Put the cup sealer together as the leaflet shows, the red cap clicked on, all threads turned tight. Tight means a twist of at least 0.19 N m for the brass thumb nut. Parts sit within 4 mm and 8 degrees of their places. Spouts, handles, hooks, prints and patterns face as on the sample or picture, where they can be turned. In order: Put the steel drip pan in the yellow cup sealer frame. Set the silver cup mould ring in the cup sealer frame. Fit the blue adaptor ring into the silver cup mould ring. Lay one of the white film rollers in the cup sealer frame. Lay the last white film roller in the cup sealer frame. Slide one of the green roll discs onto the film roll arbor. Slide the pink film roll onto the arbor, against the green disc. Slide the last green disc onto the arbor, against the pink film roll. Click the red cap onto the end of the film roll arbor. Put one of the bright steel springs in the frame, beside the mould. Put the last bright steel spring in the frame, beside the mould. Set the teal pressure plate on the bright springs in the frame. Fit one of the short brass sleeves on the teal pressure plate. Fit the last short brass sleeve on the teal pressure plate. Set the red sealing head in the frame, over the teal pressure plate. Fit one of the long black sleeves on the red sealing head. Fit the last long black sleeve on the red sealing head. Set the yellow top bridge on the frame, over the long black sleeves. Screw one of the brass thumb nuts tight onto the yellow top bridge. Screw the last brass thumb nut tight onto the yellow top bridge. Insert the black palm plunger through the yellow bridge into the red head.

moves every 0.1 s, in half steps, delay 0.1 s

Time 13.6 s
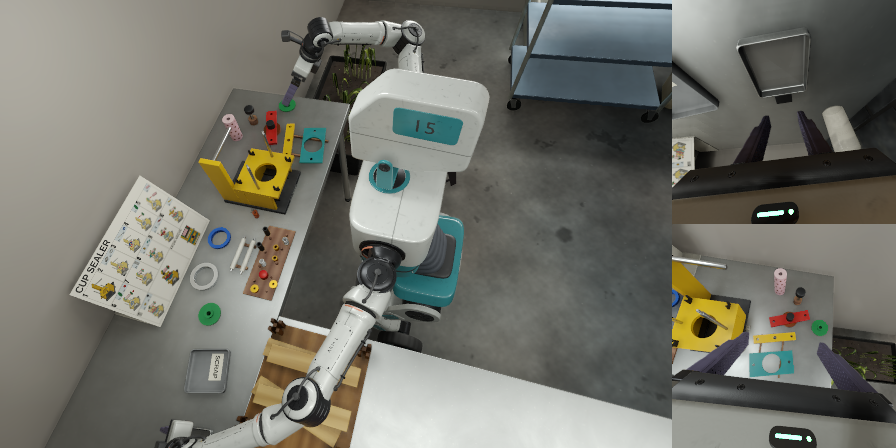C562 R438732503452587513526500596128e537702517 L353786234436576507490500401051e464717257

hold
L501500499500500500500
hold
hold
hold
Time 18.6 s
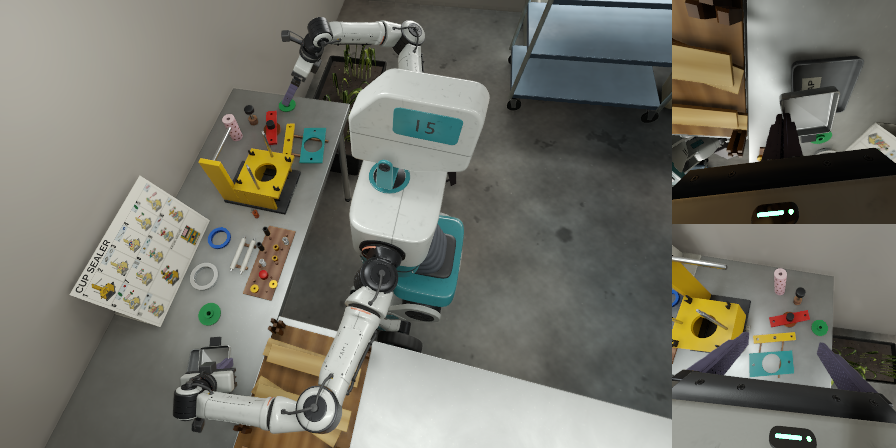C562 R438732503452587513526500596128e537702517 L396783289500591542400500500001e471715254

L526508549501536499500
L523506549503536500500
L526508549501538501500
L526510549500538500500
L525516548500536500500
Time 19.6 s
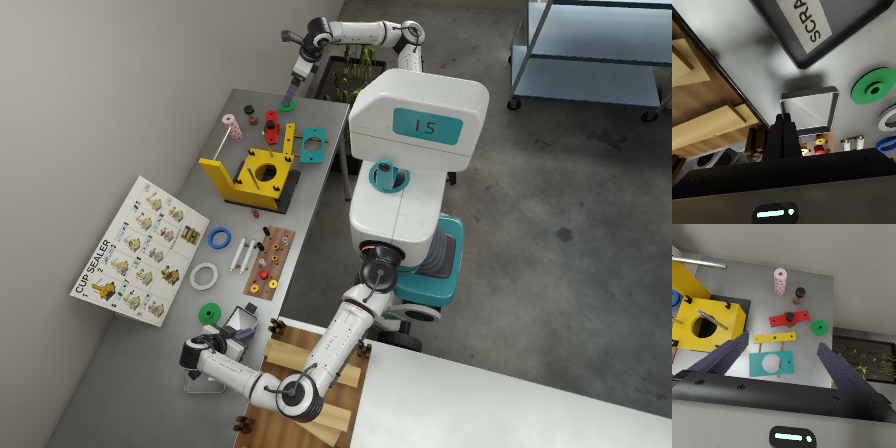C562 R438732503452587513526500596128e537702517 L406792309521590537413500550001e461714259

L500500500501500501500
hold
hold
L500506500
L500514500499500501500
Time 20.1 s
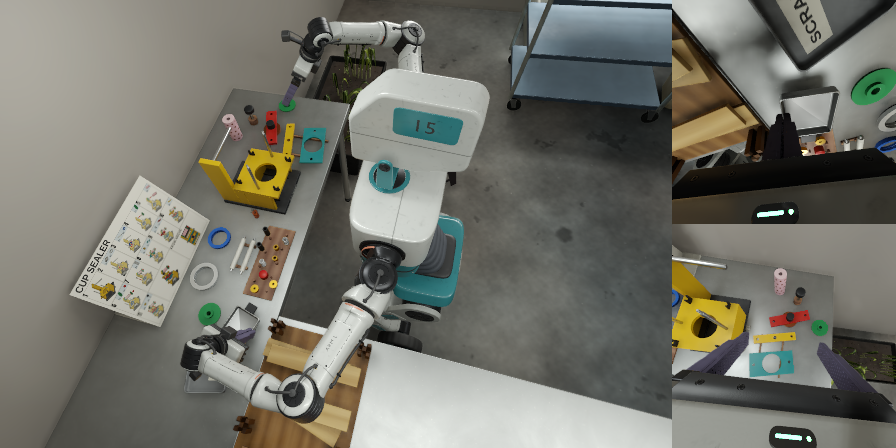C562 R438732503452586513526500596128e537702517 L406792309521590537413499550001e462715259

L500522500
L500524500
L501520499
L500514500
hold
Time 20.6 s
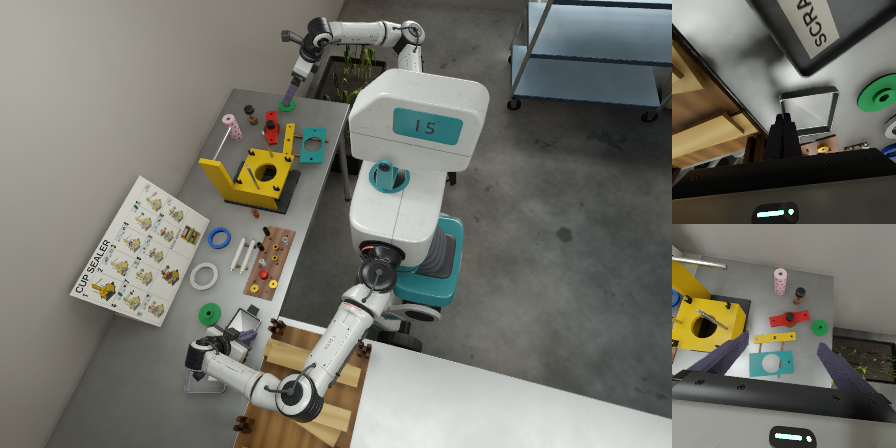C562 R438732503452587513526500596128e537702517 L407798308520591537413499550001e461716260

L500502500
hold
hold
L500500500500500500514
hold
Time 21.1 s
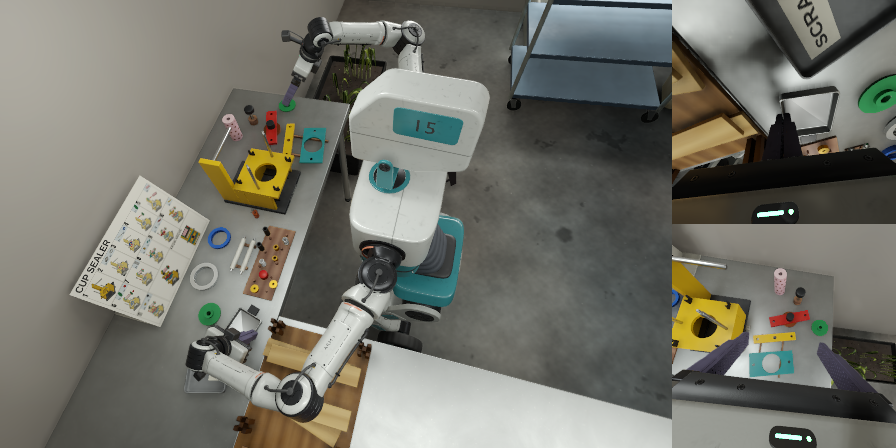C562 R438732503452586513526500596128e537702517 L407798309520591537413499550001e461716260

hold
hold
hold
hold
hold
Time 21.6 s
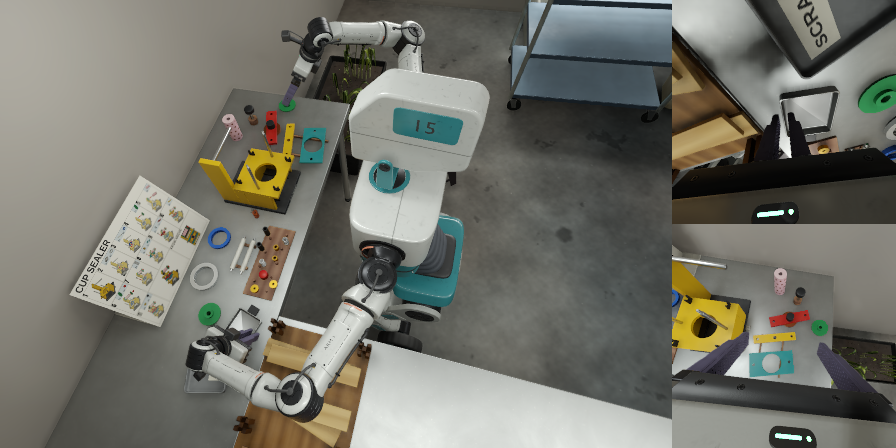C562 R438732503452587513526500596128e537702517 L407798309520591537413499550015e461716260

hold
L500488500
L501474501499500501500
L500460508491500505500
L497454514483500508508e503480500
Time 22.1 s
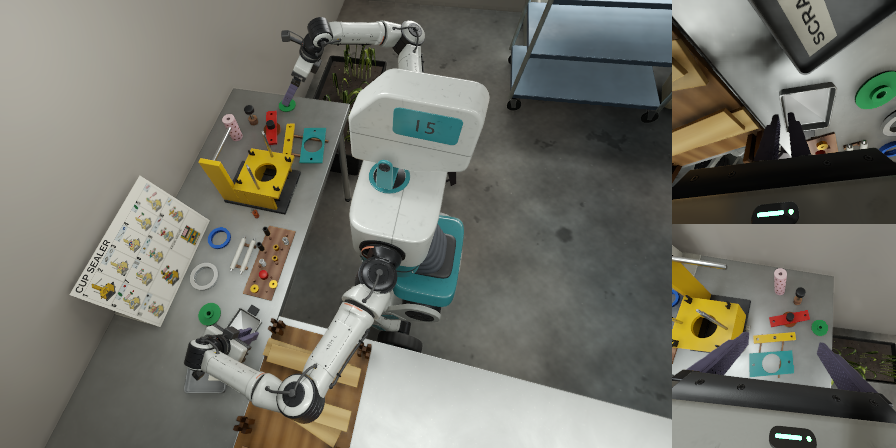C562 R438732503452587513526500596128e537702517 L407793309519592534413499550015e462715259

L496462520475500512500
L498476524471500516513
L497488527470500517500
L497492527470500517518
L496492525470500517500
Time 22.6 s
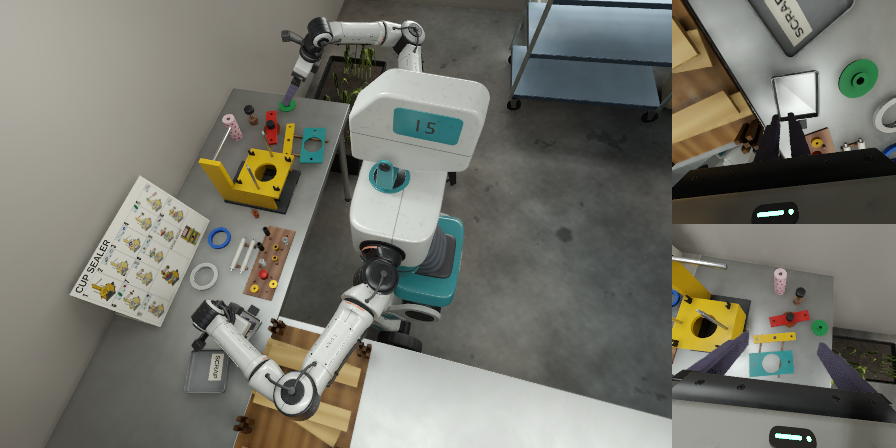C562 R438732503452587513526500596128e537702517 L406787315506599511413500550017e460711260

L496492525470500517511
L497490527470500517500
L497490527470500517505e454468547
L497490527470498517500
L498490524470498517505
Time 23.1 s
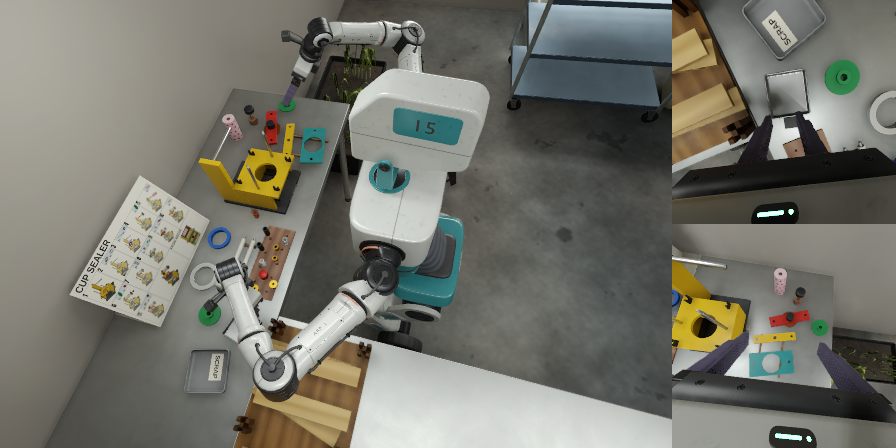C562 R438732503452587513527500596128e537702517 L405784323488597479413500550043e448702272

L498502524471500516500
L498514521475500514500
L499522514485500508500
L501524504
L500516500
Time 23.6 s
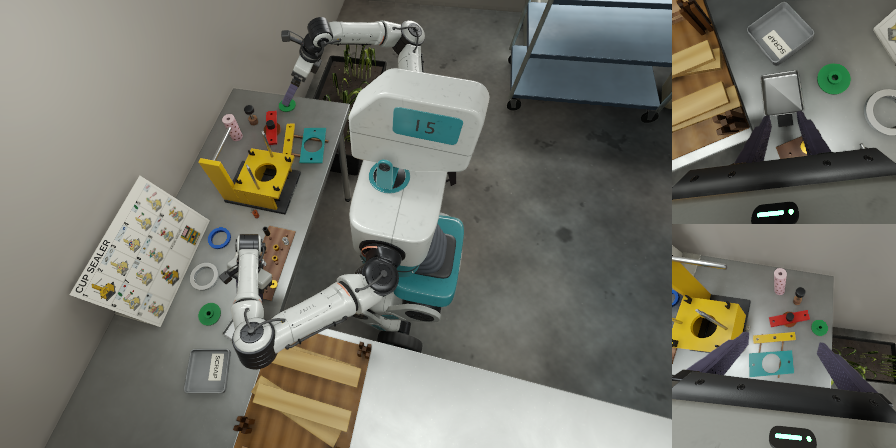C562 R438732503452587513526500596128e537702517 L405787327478590461413500550048e438701285

hold
L500500500
hold
L500502500
L500510500
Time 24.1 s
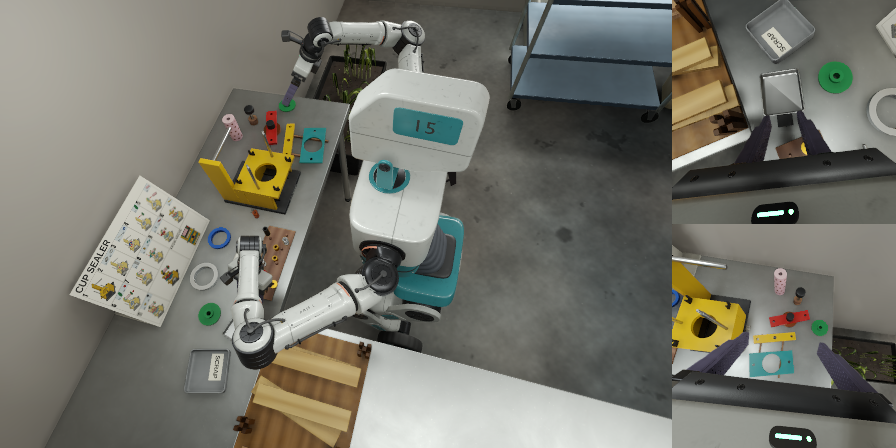C562 R438732503452586513526500596128e537702517 L405788327478590462413500550048e438701285

L500522500
L500532500
L500540500500502500500
L500534500
L500524500
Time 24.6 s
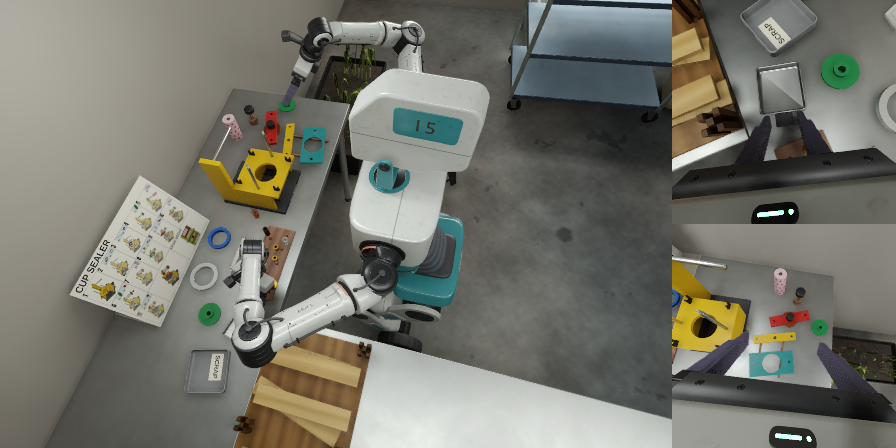C562 R438732503452587513526500596128e537702517 L405796327478590462414500550048e437705287

hold
hold
L500500500
L500500500500500500460
L500500500500500500460
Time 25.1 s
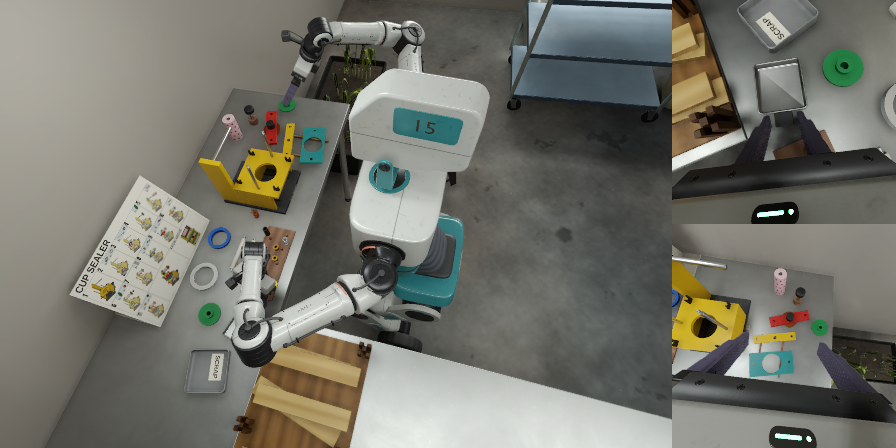C562 R438732503452586513526500596128e537702517 L405798327478590462414500550048e436706287

L500500500500500500460
hold
L500500500500500500466
hold
hold
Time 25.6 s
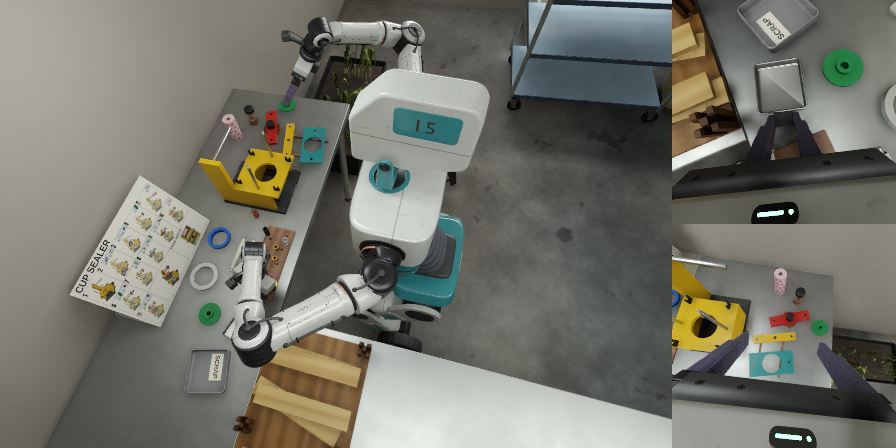C562 R438732503452587513526500596128e537702517 L405798327478590462414500550032e436706287

hold
L500488500
L500474503
L508456515500502500500e503474506
L517442530499506501500
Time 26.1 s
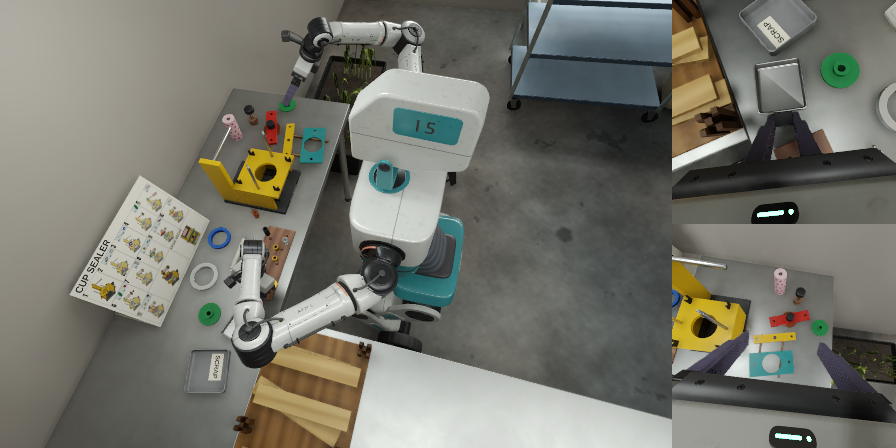C562 R438732503452587513526500596128e537702517 L405794328478590462414500550032e437705286

L526438552499510501500
L535442568499512499500
L539444575499512499500
L540444577500514500500
L539446575500514500500e490462560
